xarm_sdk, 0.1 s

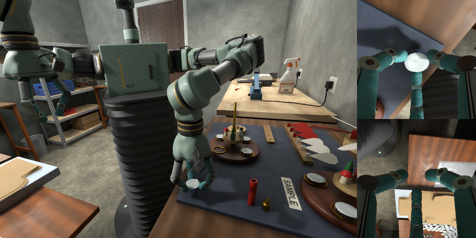R 351 -270 242, 0 0 -100, 41 -91 0, 31, tips 0 -23 146, 20 12 147, -20 12 146. L 518 57 44, 1 0 -100, 29 -96 0, 33, tips 0 26 146, 21 -12 146, -21 -12 146. Base. Camera 832 -74 352, -89 29 -35, 33 94 -6
right.set_servo_cartesian([350.6, -269.7, 242.3, 180.0, -0.1, 24.3])
right.set_gripper_position(183)
right.move_thumb(0.0, -23.0, 146.3)
right.move_index(20.0, 11.9, 146.5)
right.move_middle(-20.4, 12.1, 146.4)
left.set_servo_cartesian([518.3, 56.8, 44.2, -180.0, -0.4, 17.1])
left.set_gripper_position(199)
left.move_thumb(0.0, 25.6, 146.2)
left.move_index(21.1, -11.8, 146.3)
left.move_middle(-21.1, -11.7, 146.4)
base.move(0.0, 0.0, 0.0)

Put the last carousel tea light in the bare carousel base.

right.set_servo_cartesian([350.3, -269.5, 242.5, 179.9, -0.1, 24.3])
right.set_gripper_position(182)
right.move_thumb(0.0, -23.1, 146.3)
right.move_index(19.9, 11.5, 146.3)
right.move_middle(-20.5, 12.6, 146.8)
left.set_servo_cartesian([482.1, 104.6, 63.0, -179.9, -0.3, 14.6])
left.set_gripper_position(110)
left.move_thumb(0.0, 20.3, 144.1)
left.move_index(13.8, -7.7, 143.2)
left.move_middle(-13.8, -7.6, 143.2)
base.move(0.1, -0.1, 0.0)
